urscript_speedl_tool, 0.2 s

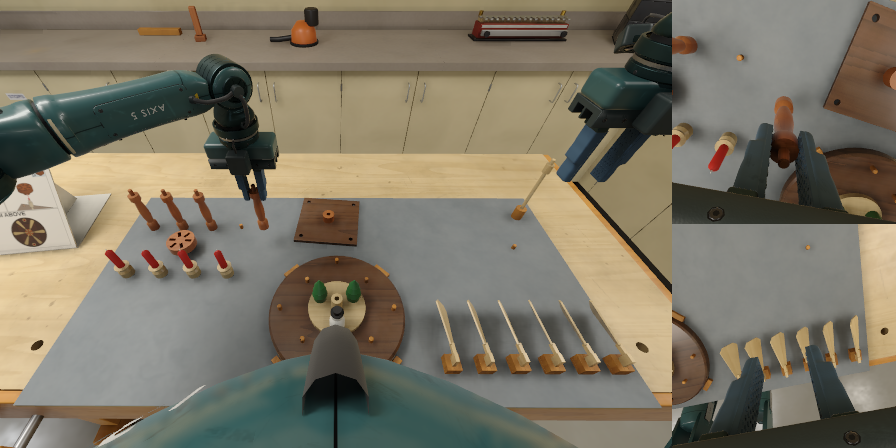R 333 230 312, 0 100 0, 100 0 -1, 36. L -159 368 426, 0 100 1, 100 0 0, 20. Base. Head 0 47. Camera 522, 0 73 68, 100 0 0

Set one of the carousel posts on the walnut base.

speedl(in_tool([0.000, 0.000, 0.000, 0.00, 0.00, 0.00]), a=5) # right
rq_move(171) # right
speedl(in_tool([-0.111, 0.192, -0.019, 0.00, 0.00, 0.00]), a=5) # left
rq_move(255) # left
set_base([0.000, 0.000, 0.00])
set_head([0.00, 0.00])
